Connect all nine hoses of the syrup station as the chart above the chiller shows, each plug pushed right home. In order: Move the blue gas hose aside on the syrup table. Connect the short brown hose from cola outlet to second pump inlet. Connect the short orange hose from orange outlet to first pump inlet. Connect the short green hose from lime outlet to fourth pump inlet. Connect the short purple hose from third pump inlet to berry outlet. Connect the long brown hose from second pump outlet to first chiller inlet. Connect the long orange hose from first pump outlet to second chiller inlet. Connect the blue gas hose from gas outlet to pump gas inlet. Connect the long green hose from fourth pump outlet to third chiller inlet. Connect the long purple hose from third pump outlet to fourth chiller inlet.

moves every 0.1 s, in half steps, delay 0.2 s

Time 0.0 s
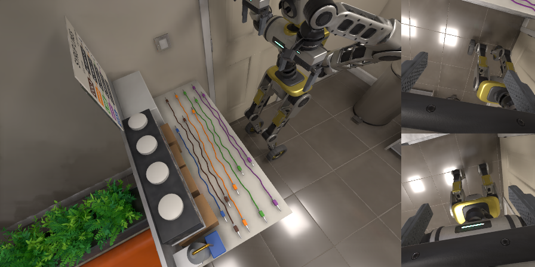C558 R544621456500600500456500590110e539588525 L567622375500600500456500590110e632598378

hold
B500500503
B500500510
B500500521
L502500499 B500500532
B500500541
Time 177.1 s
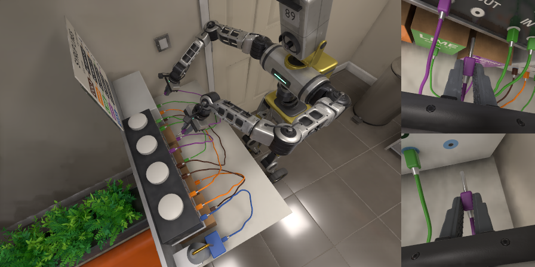C558 R417720464443582498459474588015e499652511 L458681364440580494457474587015e551641327

R476506489e484498475 L475514485
Re496502493
hold
hold
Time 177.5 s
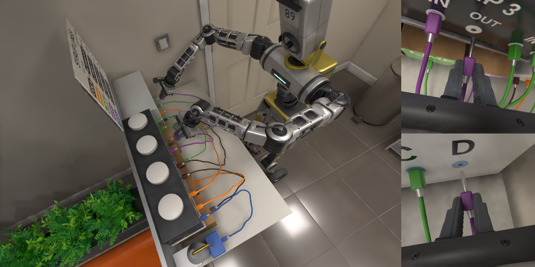C558 R411722461443582497458474587015e495653505 L451684361440579494458474587015e548644331

hold
hold
R495500497499500498500 L494502493
R489502493 L486502489502500499500
R482502489 L482502489
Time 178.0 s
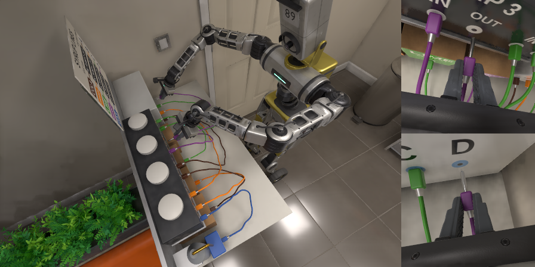C558 R411722461443582497458474587015e495653505 L451684361440579494458474587015e548644331

R480500489 L480500489
R481500491 L480500489499500502500
R480502489499498502500 L480502489
R483502491 L482502489499500502500
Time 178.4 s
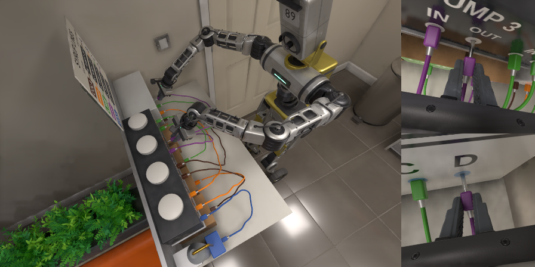C558 R408722459444583497458474587015e493653502 L447684359440580495458474587015e547645333

R482502489499500502500 L480502489
R479502487 L480502489
R482500489499500502500 L482502489499500502500
R478502488 L479502487
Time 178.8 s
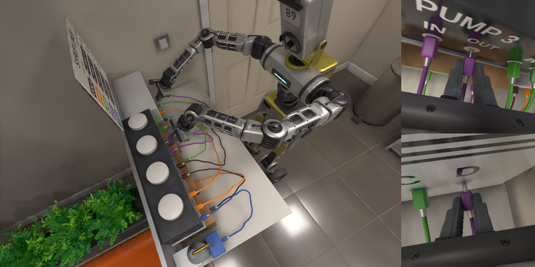C558 R405722458443582497458474587015e492654498 L445684358439579494458474587015e545646336

R475502485 L475502487
R473502485 L473502485
R470502484 L475502487
R468502483 L479502487
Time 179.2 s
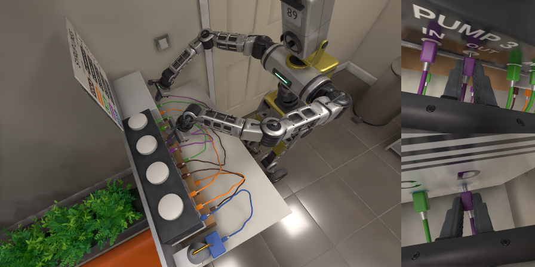C558 R405722457444583498458474587015e491654497 L443684357439579495458474587015e544647337

R470502482 L482502489
R479502487 L482502489
hold
hold
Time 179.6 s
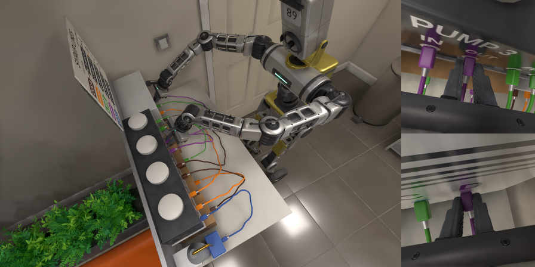C558 R402722456444583498458474587015e490655494 L442684356440579495458474587015e543647339

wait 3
R492500494 L489502493
R497500497 L495500497
R498500499 L497500497
R497500497497498503512 L497500497499500504512
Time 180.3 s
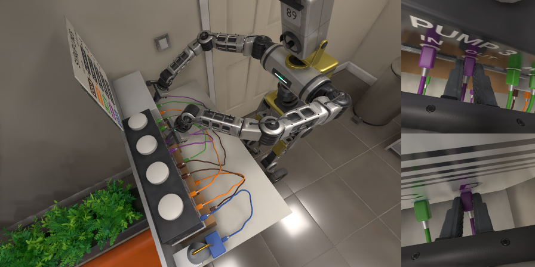C558 R402722456444583497458474587015e490654495 L442684356439579494458474587015e544647338

hold
hold
L500500500500500500500
hold
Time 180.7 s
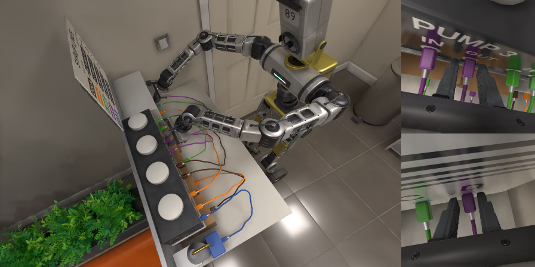C558 R402722455443582496458475587027e490654495 L442684356438578494458474587027e544647337

hold
hold
R515478502 L518480503
R532456503 L535458504e520468469
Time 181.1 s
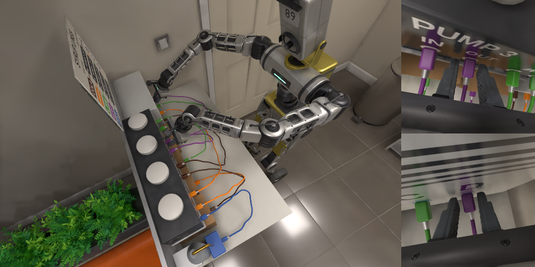C558 R402722456442582496458475587027e491654496 L442684356438578494458474587027e544647337

R544440508 L552444505498500501500
R551440510 L560450511498500499500
R555446510498500499500 L565462516497500497500
R560450513495500497500 L573470520495500497500
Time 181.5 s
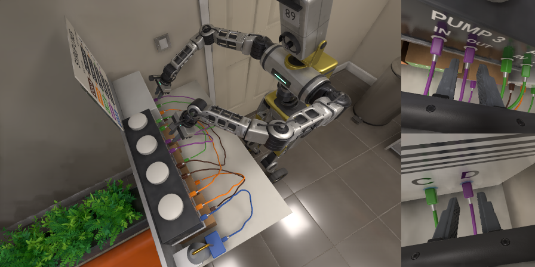C558 R409713457442581496458475587027e494651502 L450676357438578493458474587027e548641331

R563452516494500495500 L577478521494500495500e533470469
R565454516494500495500 L578482523494498495500e530470476
R565456516493498496500 L576484523493498496500e528472481
R566458518493498496500 L576486523493500496500e525476484
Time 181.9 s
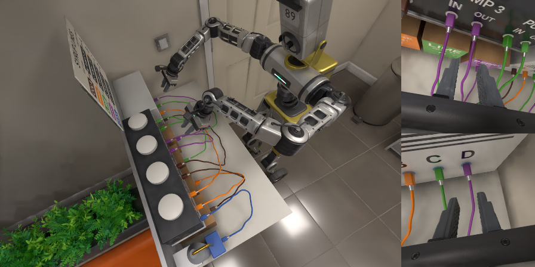C558 R422701460444582493458479588027e502648514 L466669361439579490458478588027e555635323

R564456518494500495500 L576486523494500495500e523476487
R561458515494500495500 L574486524494500495500
R554464513494500495500 L563488521494500495500
R541474511 L548490515
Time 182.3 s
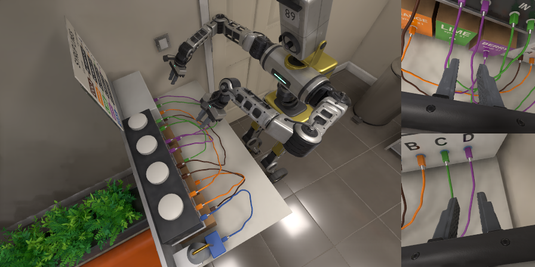C558 R438691464446583488457485589027e514651526 L484666367441580486457484589027e562628319

R523486506 L528496508
L509500502499500498500
hold
R498500501
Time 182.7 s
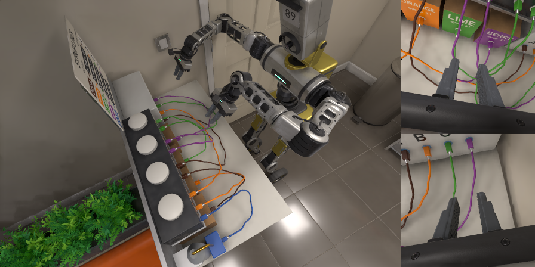C558 R444687465447584487456486589027e517652528 L491664369442580484457486589027e564627318

hold
hold
hold
hold
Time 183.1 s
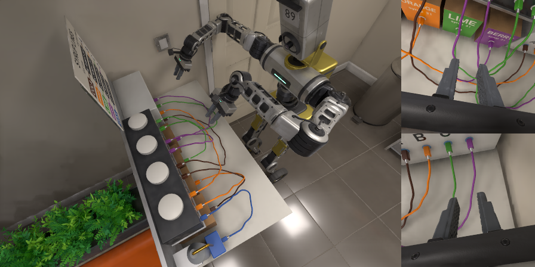C558 R444687465447584487456486589027e517652528 L491664369443580484457487589027e564627318

hold
hold
hold
hold
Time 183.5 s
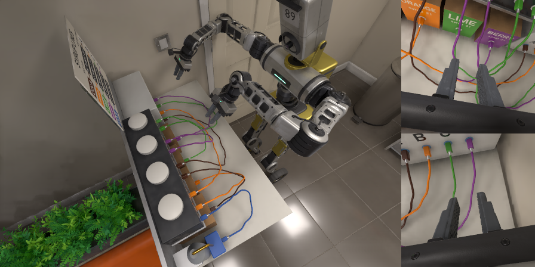C558 R444687465447584487456486589027e517652528 L491664369443580484457487589027e564627318

done
